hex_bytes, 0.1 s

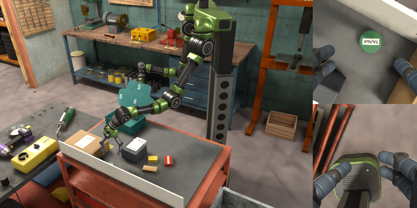R -174 1110 2004, -7 99 -10, -2 10 99, 36, tips 0 -27 146, 12 26 146, -12 26 147. L -308 1036 1201, -6 94 -34, -99 0 17, 80, tips 0 49 146, 12 -48 147, -12 -48 147. Base. Camera 1968, -2 52 86, 100 4 0

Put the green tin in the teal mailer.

800800800800800800B6C8008008008008008008008008007F781C8A87F77FE81B5FC8007F080080080C801800812800800800800
